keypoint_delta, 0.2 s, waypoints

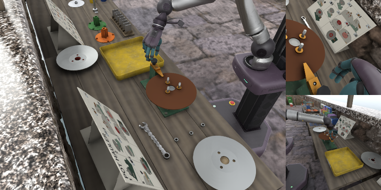R 61 720 938, -1 100 -1, -50 -1 -87, 46, tips 15 16 125, 23 78 125, 6 77 125, -10 40 66, -21 39 60. Base. Camera 1674, 1 73 68, 100 -1 0

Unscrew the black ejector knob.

R505484502509501493479498504t500500500i500500500m500500500r500500500l500500500 B500500500
